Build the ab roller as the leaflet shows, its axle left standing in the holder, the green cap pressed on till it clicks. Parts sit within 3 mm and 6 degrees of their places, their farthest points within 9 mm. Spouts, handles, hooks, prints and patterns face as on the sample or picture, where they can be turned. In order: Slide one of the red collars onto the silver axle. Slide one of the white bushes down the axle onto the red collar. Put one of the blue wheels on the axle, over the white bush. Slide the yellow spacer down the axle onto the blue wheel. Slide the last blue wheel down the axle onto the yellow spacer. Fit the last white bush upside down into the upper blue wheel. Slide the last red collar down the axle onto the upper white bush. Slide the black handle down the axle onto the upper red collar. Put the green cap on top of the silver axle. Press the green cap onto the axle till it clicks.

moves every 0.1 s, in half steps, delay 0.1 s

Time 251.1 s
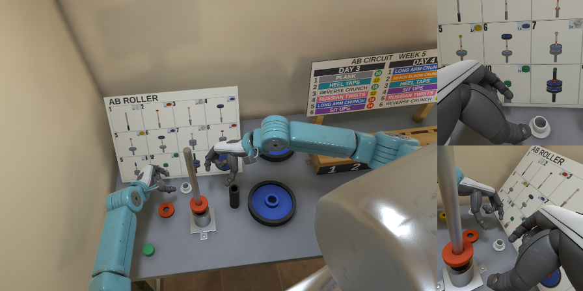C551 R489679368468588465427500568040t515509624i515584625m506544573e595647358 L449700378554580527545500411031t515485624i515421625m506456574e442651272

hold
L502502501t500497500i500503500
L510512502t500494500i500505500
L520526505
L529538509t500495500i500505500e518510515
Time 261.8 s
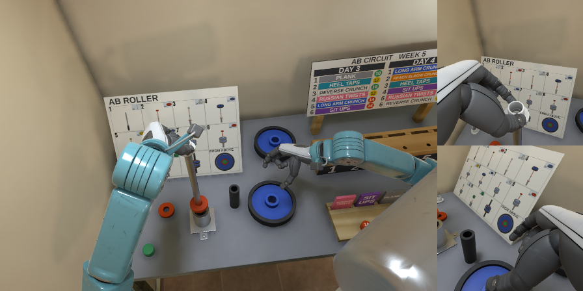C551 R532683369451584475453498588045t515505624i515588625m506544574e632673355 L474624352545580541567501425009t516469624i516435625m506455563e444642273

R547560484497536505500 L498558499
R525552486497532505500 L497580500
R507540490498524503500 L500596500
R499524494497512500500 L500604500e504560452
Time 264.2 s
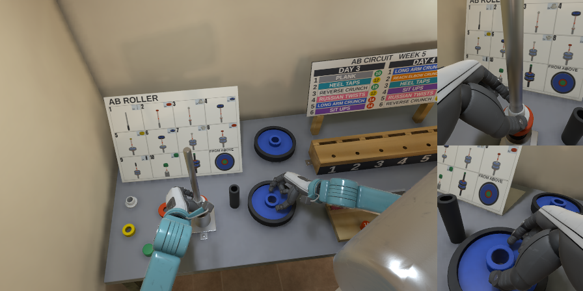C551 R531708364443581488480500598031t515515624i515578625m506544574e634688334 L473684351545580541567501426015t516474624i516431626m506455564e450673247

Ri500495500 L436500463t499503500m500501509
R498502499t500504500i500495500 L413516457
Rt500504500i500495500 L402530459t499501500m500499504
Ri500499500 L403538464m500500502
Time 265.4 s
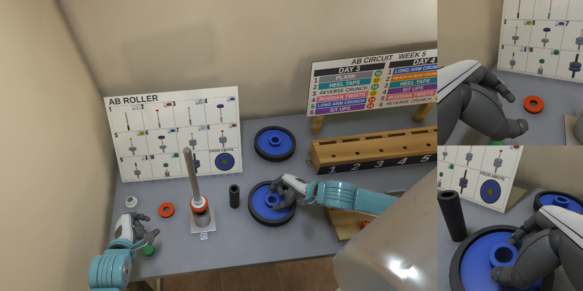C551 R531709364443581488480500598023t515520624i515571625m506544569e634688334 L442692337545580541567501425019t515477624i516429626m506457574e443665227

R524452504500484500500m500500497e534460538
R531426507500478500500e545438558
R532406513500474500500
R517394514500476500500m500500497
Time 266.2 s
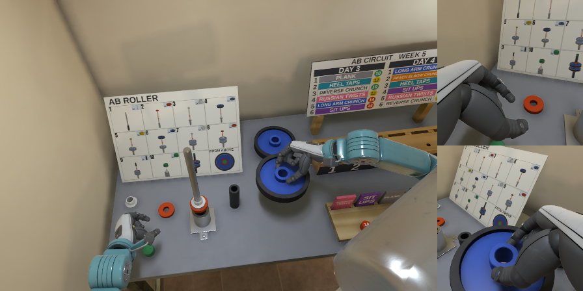C551 R535674368448581473454500589023t514520624i515571625m506544563e639669354 L442692337545580541567501425019t515477624i516429626m506457574e443665227

R455398515500486500500
R451400515499488502500
R448402512499488502500
R445404513500490500500
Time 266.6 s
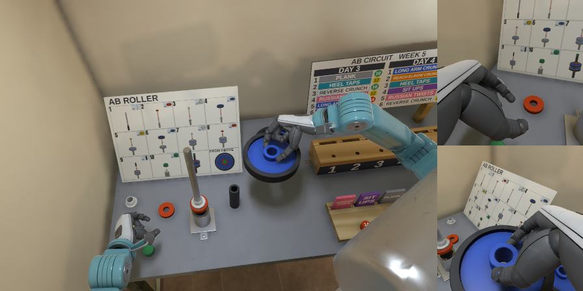C551 R525653371451581468445500584023t514520624i515571625m506545563e622661366 L442692337545580541567501425019t515477624i516429626m506457574e443665227

R443404512502490501500
R442406510502490501500
R442406510500490500500
R440408512500492500500
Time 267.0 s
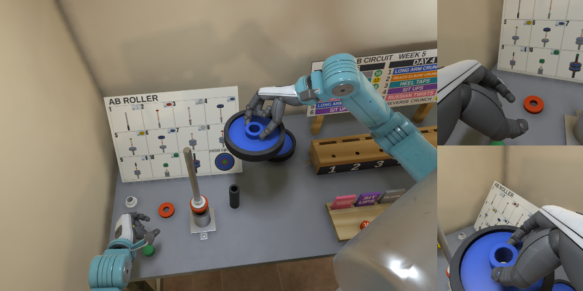C551 R511630373455581463438501578023t514520624i515571625m506545563e599645374 L442692337545580541567501425019t515477624i516429626m506457574e443665227

R442412510500492503500
R451428507500494503500
R465446505502496501500
R483472503
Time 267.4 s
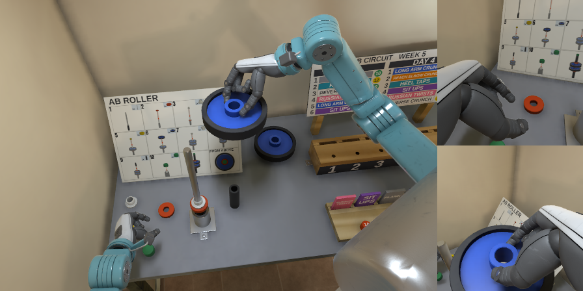C551 R501615375456581461434500575023t514520624i515571625m506545563e586631374 L442692337545580541567501425019t515477624i516429626m506457574e443665227

R494490501
R500498500499500502500
hold
R500500500
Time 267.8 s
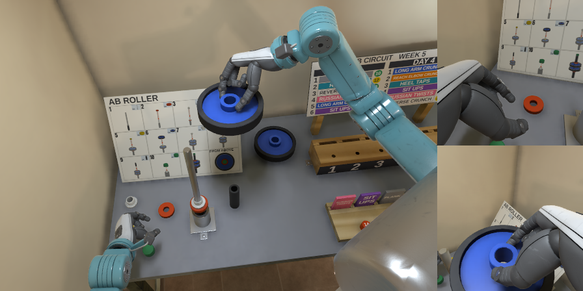C551 R500613375456581461434500575023t514520624i515571625m506545563e585630374 L442692337545580541567501425019t515477624i516429626m506457574e443665227

R498500499 L498500499500498500500t500503500i500498500
R486502488 L494504498500492500500t500508500i500492500
R468502473 L488508496500482500500t500513500i500487500
R451502459 L483512493498472499500t500512500i499488500
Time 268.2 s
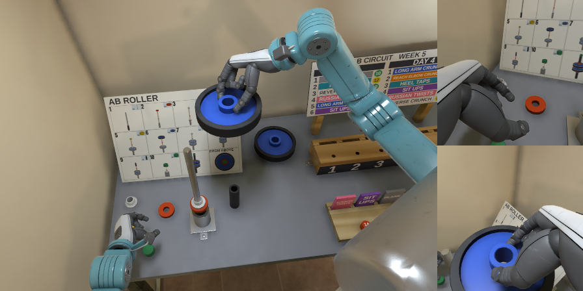C551 R497614372456581461434500575023t514520624i515571625m506545563e582630373 L441693337542580543571501430029t515484624i516422626m506457574e444666226

R441502449 L480512491498464499500
R435504443499500502500e460480484 L478512490499460502500
R434504441e464474485 L476510488499460502500
R443504448e461480483 L476512488500462500500
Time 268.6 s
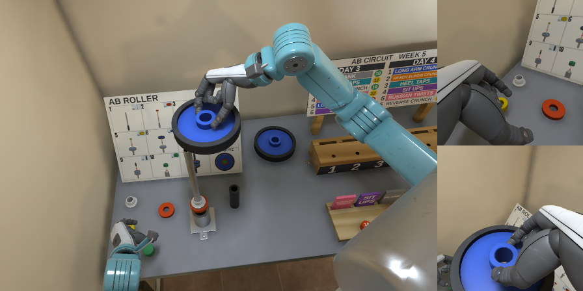C551 R485615362456581461433500575023t514520624i515571625m506545563e575628371 L436695335530580552586500449040t515491624i515415626m506457574e446669226

R454506458e464490482 L474512489500460500500e514522508
R466506472 L472512491499460502500
R479504481 L474512492499460502500
R491508491 L475516494498460499500
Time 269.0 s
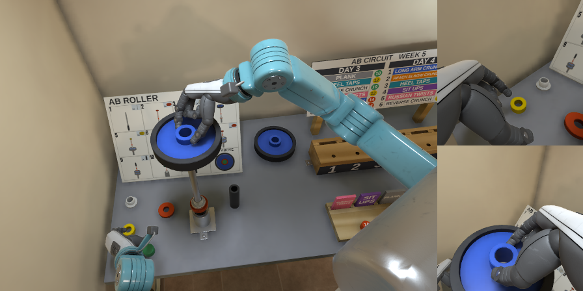C551 R476616354456580460433500575023t514520624i515571625m506545563e568626367 L430698333514580558597500476041t515491624i515415626m506457574e450674227

R497516498 L474516499498462499500
R500522500 L473514503499462502500
R502524501 L475516507499462502500
R502536501 L480514511499466502500
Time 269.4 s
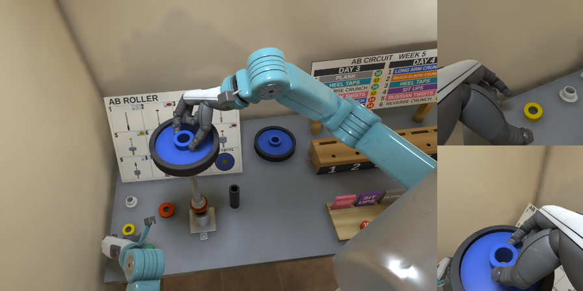C551 R475619353456580460433500575023t514520624i515571625m506545563e568628367 L424701333497581559600500505041t515491624i515415626m506457574e455680234

R500554500 L485512511499474502500
R500578500 L493508507500486500500
R500594500
R500604500
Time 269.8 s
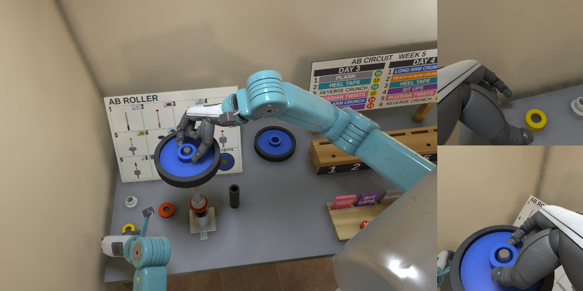C551 R475636353455580460434500575023t514520624i515571625m506545563e572640367 L421703335488581558598500521041t515491624i515415626m506457574e458683242

R502606501e529562496
R502608501
R501604498 L500500500
R501596498e519564479
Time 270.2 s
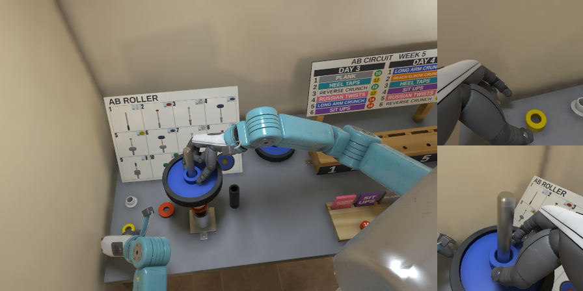C551 R475656353455580460434500575023t514520624i515571625m506545563e577650366 L421703335488581558598500520041t515491624i515415626m506457574e458683242

R500584500e518554481
R500564500
R502544501
R502532501
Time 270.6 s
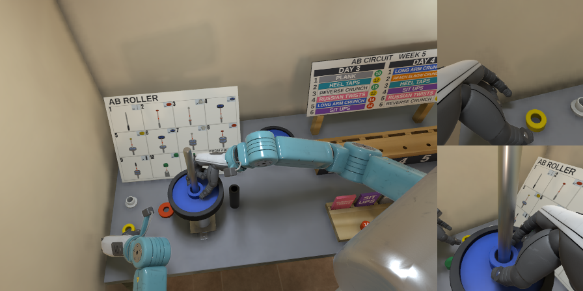C551 R475673353455580460433500575023t514520624i515571625m506545563e581662362 L421703335488581558598500520041t515491624i515415626m506457574e458683242

R502526501
R502528501
R502530501500500497500
R502526501
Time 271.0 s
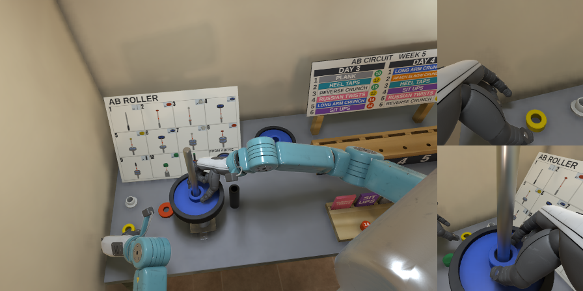C551 R475676353455580460433499575023t516520624i515571625m506545563e582664362 L421703335488581558598500520041t515491624i515415626m506457574e458683242

hold
hold
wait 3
L497500500
hold
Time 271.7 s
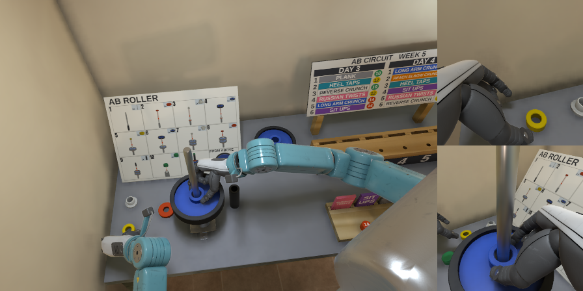C551 R475678353455580460433500575023t517520624i515571625m506545563e582665361 L421703335488581558598500520041t515491624i515415626m506457574e458683242

hold
L499502502
Rt499528492
hold
R500518500
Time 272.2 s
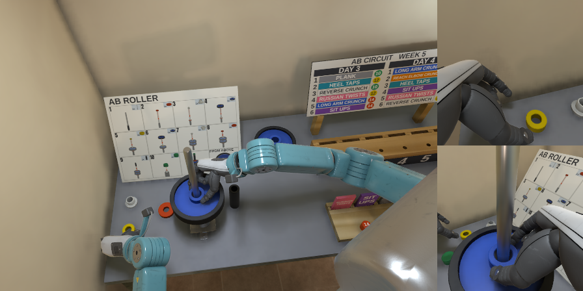C551 R475678354455580460433500575023t517520624i515571625m506545563e582665361 L420703335488581558598500520041t515491624i515415626m506457574e458683242

R502530501
R503534502
R504534505t501527493
R502532504
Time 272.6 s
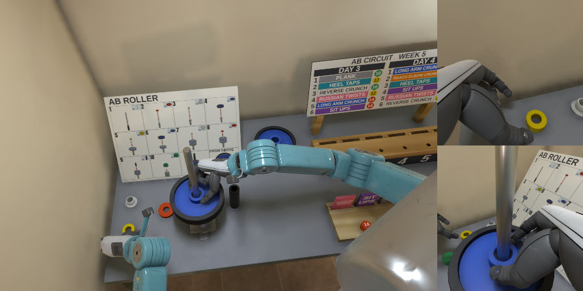C551 R476678354454579460433499574023t518520624i515571625m506545563e583666361 L421703335488581558598500520041t515491624i515415626m506457574e458683242

R498532499
R497524498
R498514499
R498508499
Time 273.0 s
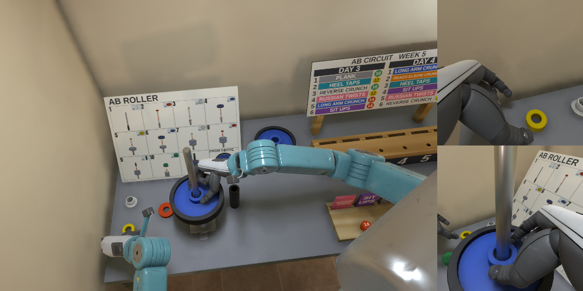C551 R475678354454580460433498574023t519520624i516571625m506545563e583666361 L421703335488581558598500520041t515491624i515415626m506457574e458683242

hold
hold
hold
hold
R500504500t500514497i502486497 L498512510t500494500i500503499
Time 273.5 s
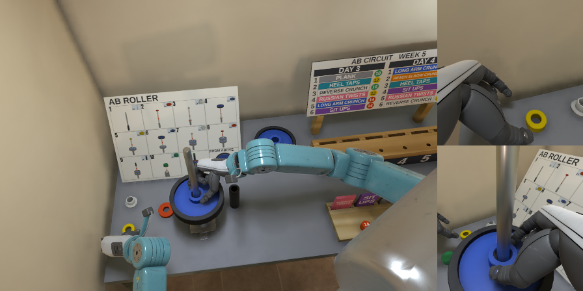C551 R475678354455580460433499574023t518520624i515571625m506545563e582665361 L420703335488581558598500520041t515491624i515415626m506457574e458683242

R500498500t500501500i500499500 L495526518
R498498499t500499500i500501500 L493538527i500504500e505502521
R500498497t500499500i500502500 L494542530t500496500i500505500
Rt500499500i500502500 L495540528t500497500i500505500
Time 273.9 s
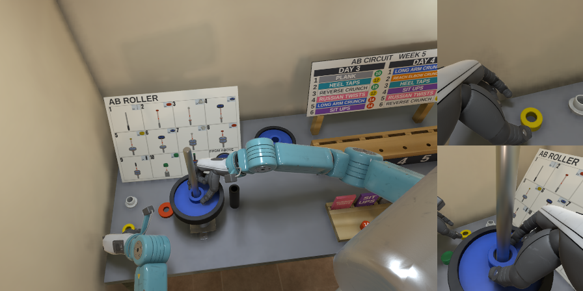C551 R475678354456581460433500575026t518518624i515572625m506545563e582665361 L419708338488581558598500520034t515486624i515418625m506457574e459683244

R503498502t501498500i500502500 L497534525t500497500i500505500
R512490511t500494500i500507500m500499504 L497526518t500497500i500505500
R526480525t498496500i500506500m500498507 L498516510t500496500i500505500
R547472545m500498508 L498508506i500505500
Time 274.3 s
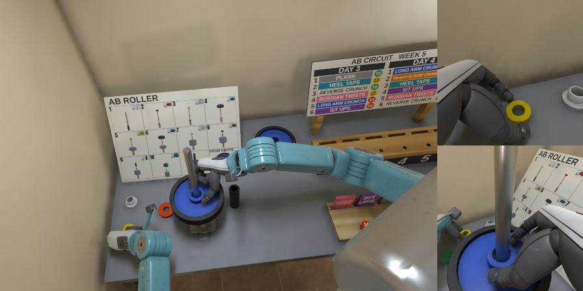C551 R476677354456581460433500575030t518515624i515576625m506544563e583665362 L418715344488581558598500520028t515483624i515424625m506457574e461684249

R565470560t498500500m500500506e562478531 Lt500496500i500505500
R576472570m500501505e574476530 Lt500496500i500504500
R577478568e574480523 Lt500496500i500505500
R564484555 Lt500498500i500503500
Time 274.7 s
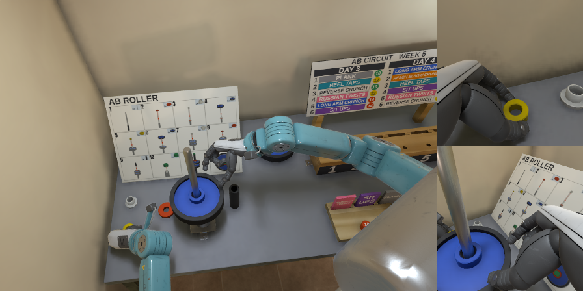C551 R489671366456581460434500575034t516513624i515580625m506543572e595661367 L418716345488581558598500520022t515479624i515429625m507457574e462684250

R546488542m500500501 Lt501492498i502509498m500500498
R523492523 Lt501485497i502515496m500500497
R507498507 Lt502482496i503518495m500500497
Lt501481496i502518495m500500497
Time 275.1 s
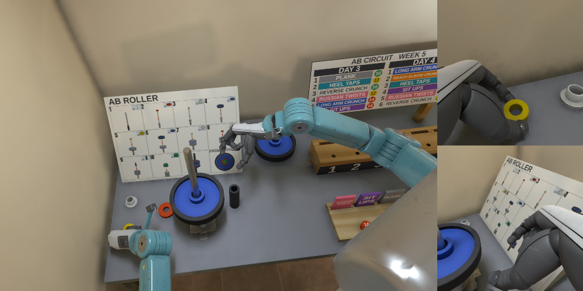C551 R499668375456580460433500575034t516513624i515580625m506543574e605658370 L418716344488581558598500520019t515478624i515431625m507457572e462684250

Lm500500497
L501496498m500500497
L506476499500508500500m500500497
R500500500 L514452498500516500500
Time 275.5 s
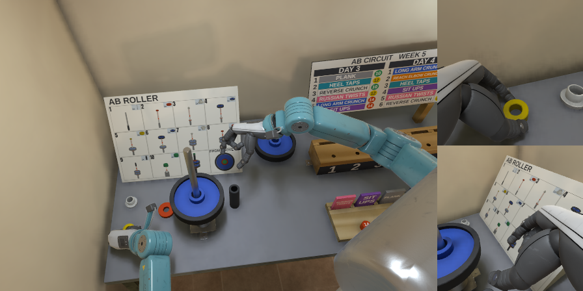C551 R499668375456581460433500575034t516513624i515580625m506543574e605658370 L419715344488581558598500520019t515477624i515431625m507456568e461684249

L527426497500524500500t502482495m500500497e470482477
L539410496500530500500e466476476
L545402495498530499500m500500497e467472482
L545400495498530499500e468470490
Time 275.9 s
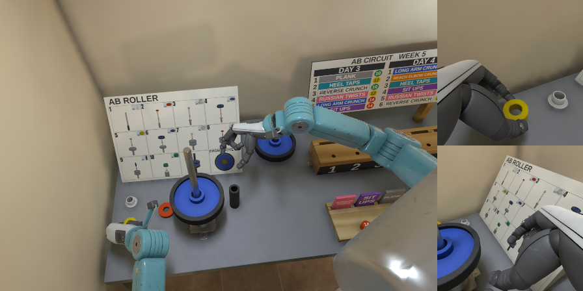C551 R499668375456581460433500575034t516513624i515580625m506543574e605658370 L425699344499581559600500502018t515477624i515431625m507456565e455679245

L545400495500530500500e468470497
L543400494500528500500m500499499e471468504
L542400495500528500500e472464512
L543398498500530500500
